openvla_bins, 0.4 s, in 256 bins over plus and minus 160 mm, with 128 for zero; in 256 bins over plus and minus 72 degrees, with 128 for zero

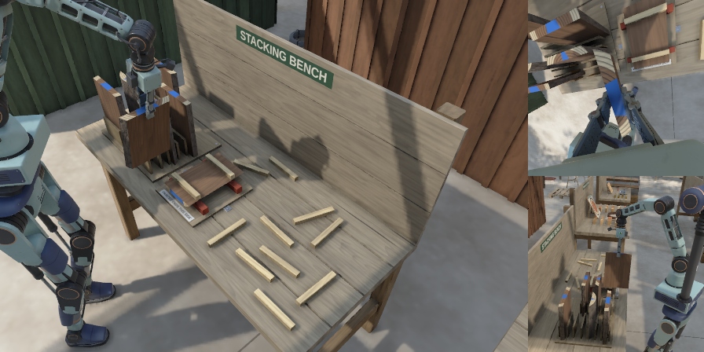R -380 -216 1342, -17 57 80, 66 67 -33, 23. Base. Camera 1144, 1 -72 -69

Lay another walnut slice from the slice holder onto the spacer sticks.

168 144 125 137 165 168 0 128 128 128
